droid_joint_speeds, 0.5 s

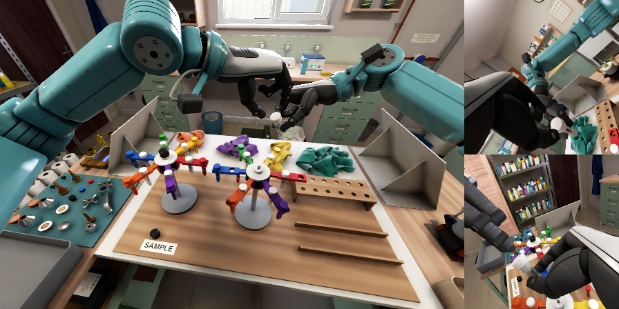R joints 92 31 -71 70 134 -75 8, 487 -50 426, -65 49 -57, 64 77 -6, 1, tips 16 34 124, 17 56 126, 6 45 63. L joints 93 32 -59 114 74 -57 16, 458 -22 482, 35 -36 -86, -31 82 -47, 18, tips 15 -24 124, 16 -70 125, 6 -43 75. Torso joints 365. Base. Head 8 41. Camera 133 12 630, 75 10 -65, 14 -99 0

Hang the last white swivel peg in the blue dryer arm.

[0.00, 0.00, 0.00, 0.00, 0.00, 0.00, 0.00, 1.00, -0.003, -0.001, 0.000, 0.000, 0.000, 0.000, 0.000, 0.000, 0.000, -0.08, -0.04, -0.05, -0.01, -0.12, 0.05, 0.03, 0.81, 0.000, 0.000, 0.000, 0.000, 0.000, 0.000, 0.000, 0.000, 0.000, 0.000, 0.000, 0.000, 0.000, 0.00, 0.00]
